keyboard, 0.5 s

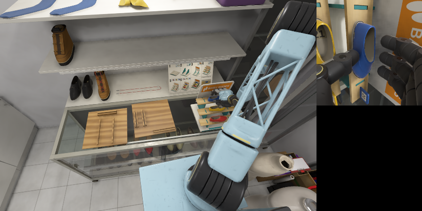R 440 844 704, -13 72 68, -12 -69 71, 34, tips 0 -29 176, 30 27 178, 0 28 178, -30 27 178. Base. Head -12 53. Camera 1960, 0 80 60, 100 0 0

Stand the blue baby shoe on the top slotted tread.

> a1 w4 x1
